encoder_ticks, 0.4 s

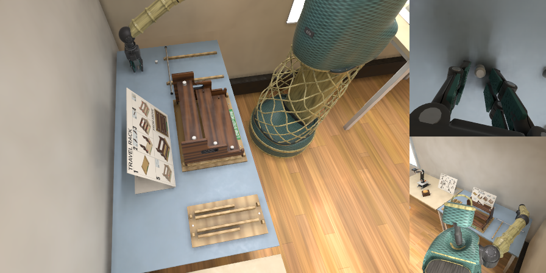R joints 91 33 41 38 132 63 -76, 954 -562 24, 0 0 -100, -94 34 -1, 36. Torso joints 679. Base. Camera 1127 600 1059, -24 -43 -87, -87 50 0
3086,2427,2514,2481,3547,2767,1184,36,679,0,0,2048

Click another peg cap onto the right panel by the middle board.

3083,2425,2516,2473,3549,2772,1180,7,679,0,0,2048
